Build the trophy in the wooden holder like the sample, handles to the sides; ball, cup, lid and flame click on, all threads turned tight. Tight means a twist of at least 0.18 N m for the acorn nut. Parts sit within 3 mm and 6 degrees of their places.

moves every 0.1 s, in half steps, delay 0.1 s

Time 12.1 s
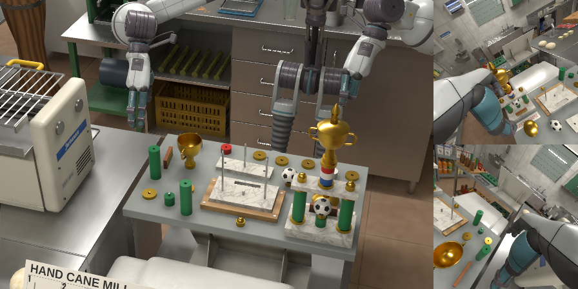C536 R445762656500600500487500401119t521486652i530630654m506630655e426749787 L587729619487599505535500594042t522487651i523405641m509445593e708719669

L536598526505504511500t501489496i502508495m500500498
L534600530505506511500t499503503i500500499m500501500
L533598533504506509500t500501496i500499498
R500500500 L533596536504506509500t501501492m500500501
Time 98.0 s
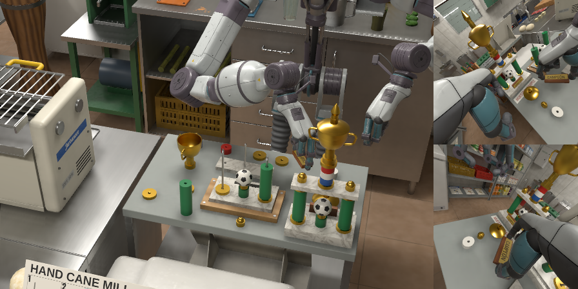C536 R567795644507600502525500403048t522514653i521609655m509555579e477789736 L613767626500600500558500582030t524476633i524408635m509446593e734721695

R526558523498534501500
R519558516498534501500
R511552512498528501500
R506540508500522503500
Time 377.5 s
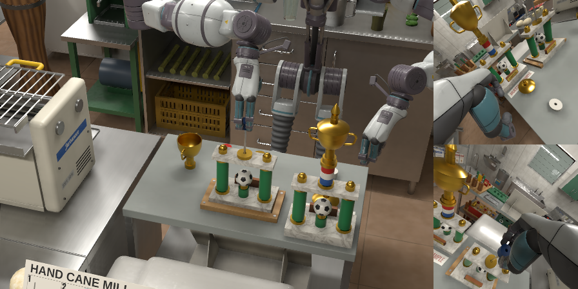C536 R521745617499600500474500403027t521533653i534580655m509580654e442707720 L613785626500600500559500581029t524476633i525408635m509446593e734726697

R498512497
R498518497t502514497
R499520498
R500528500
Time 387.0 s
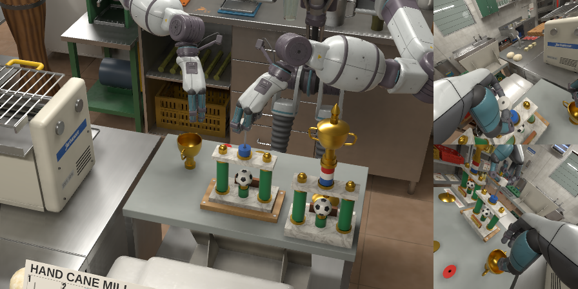C536 R485768663500600500507500400038t521528653i534587655m509587654e417711785 L519749616483598512559500581017t524468633i526417636m509444579e654729649

L501514502
L501520502
L500522500
L500538500
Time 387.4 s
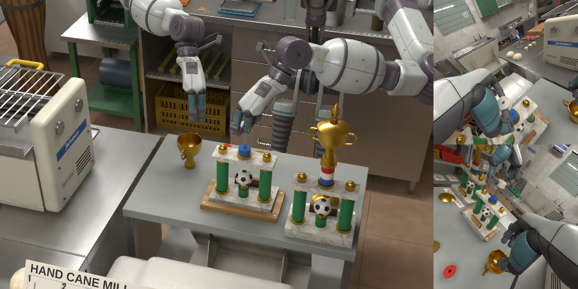C536 R485768663500600500507500400038t521528653i534587655m509587654e417711785 L519752616483598512559500581017t524468633i526417636m509444579e654731650

L500552500
L500554500
L500546500
L500534500e505510504
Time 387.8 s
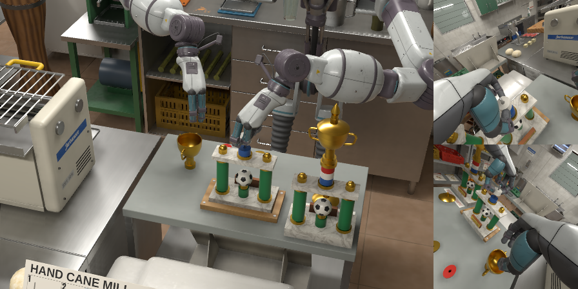C536 R485768663500600500507500400038t521528653i534587655m509587654e417711785 L519763616483598513559500581017t524468633i526417636m509444579e655736651

L500522500
L500508500
hold
hold
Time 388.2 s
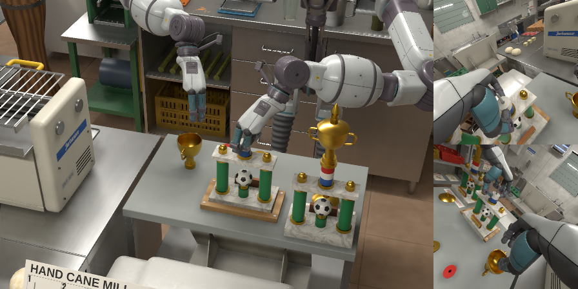C536 R485768663500600500507500400038t521528653i534587655m509587654e417711785 L519767616483598512559500581017t524468633i526417636m509444579e656738652

Lt501496499i501506498
Lt500499499i500502499
Lt500501500i500499500
hold
Lt500501500
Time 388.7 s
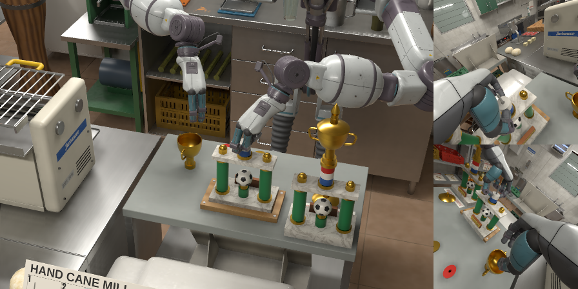C536 R485768663500600500507500400038t521528653i534587655m509587654e417711785 L519767616483598512559500581019t524469634i525416636m509444579e656738652

Lt500501500i500499500
Lt500503500i500497500
Lt500507500i499492499m500501504
Li499494499m500501508
Lt500502499m500502509
Lt500499500i500501500m500500507
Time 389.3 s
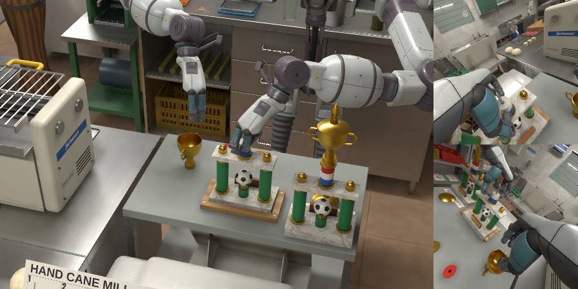C536 R485768663500600500507500400038t521528653i534587655m509587654e417711785 L519767616483598512559500581028t524476634i525409635m509446583e656738652

Lt500498500i500501500m500500505
L500496500m500499504
L500482500
L500462500
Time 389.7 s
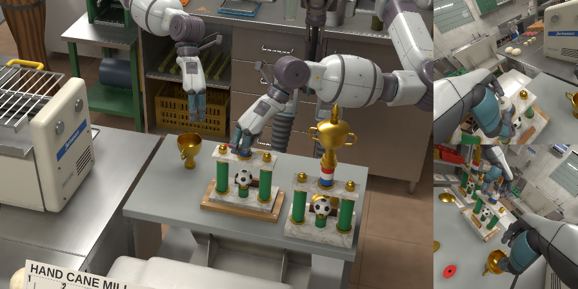C536 R485768663500600500507500400038t521528653i534587655m509587654e417711785 L519766616483598512559500581027t524475633i525410635m509446591e656738652

L503438500500498500500
L507422503500496500500
L516424513500496500500
L523438525500496500500e515466494
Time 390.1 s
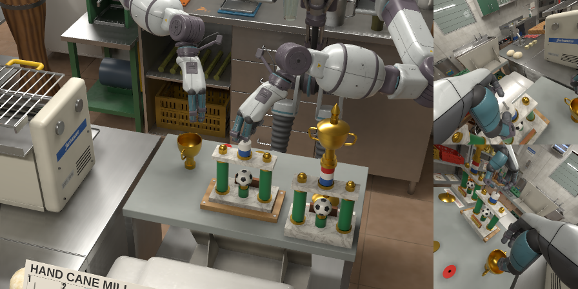C536 R485768663500600500507500400038t521528653i534587655m509587654e417711785 L520754616483598512558500582027t524474633i525410635m509445593e655732650

L528464546502496499500
L526488565500496497500
L517518583500496500500
L510538594500494500500
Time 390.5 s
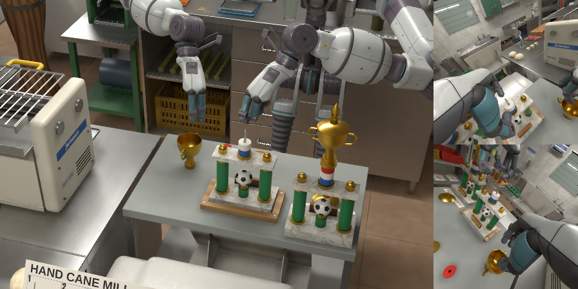C536 R485768663500600500507500400038t521528653i534587655m509587654e417711785 L525746626483598512555500584027t524474633i525410635m509445593e660729650

L502552596502494499500e501528509
L493556593502494499500e490530507
L485560589502494499500e477536506
L480568585502494499500
